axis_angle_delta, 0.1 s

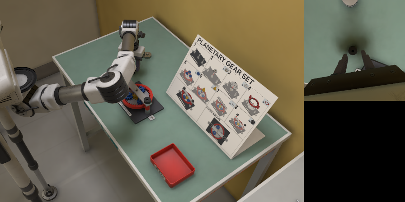R 720 114 905, 1 0 -100, 71 -71 0, 42. Base. Camera 311 -909 1932, 29 59 -76, 90 -44 0

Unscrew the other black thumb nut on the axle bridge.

position: -0.6 -3.4 2.8; rotation: 0.01 0.02 -1.00 21.0
base: 0.0 0.0 0.0
